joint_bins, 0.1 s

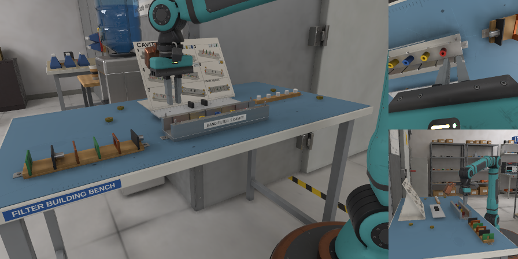R joints -64 -2 105 0 77 44, 314 511 113, 0 0 -100, -34 94 0, 15. Camera -412 554 295, 93 -13 -36, -15 -99 -4

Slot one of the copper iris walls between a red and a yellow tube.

122 134 121 128 130 134 36
